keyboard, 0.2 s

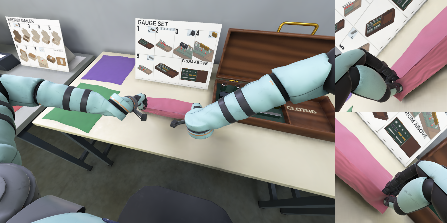R 98 481 328, 4 98 19, 24 -19 95, 0, tips 8 36 102, 18 44 104, 3 50 106. L -126 481 386, 4 98 19, -24 19 -95, 0, tips 14 -35 103, 18 -46 105, 4 -43 104. Base. Head 14 46. Camera 514, -3 80 60, 100 3 0

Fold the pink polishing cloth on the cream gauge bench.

R> a2 f8 s12 i1 L> a3 f8 s12 i1
